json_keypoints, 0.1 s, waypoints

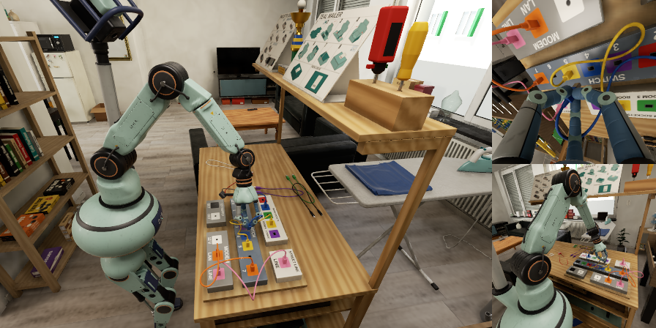R 463 -181 945, 3 -36 -93, 78 59 -20, 5, tips 0 -11 147, 5 3 143, -11 9 147. Base. Camera 351 -819 1580, 14 85 -50, 99 -16 0
{"arm": {"points": [459.3, -137.7, 1057.1, 453.4, -188.7, 947.9, 472.8, -174.1, 942.8], "thumb": [0.0, -11.1, 146.5], "index": [4.6, 2.7, 143.4], "middle": [-11.3, 9.5, 146.9]}, "base": [0.0, 0.0, 0.000]}

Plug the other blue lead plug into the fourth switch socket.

{"arm": {"points": [453.4, -131.1, 1045.2, 449.4, -179.1, 934.8, 466.9, -169.9, 931.9], "thumb": [0.0, 0.7, 140.5], "index": [-3.1, -2.1, 138.5], "middle": [2.7, -2.0, 137.9]}, "base": [0.2, 0.0, 0.000]}
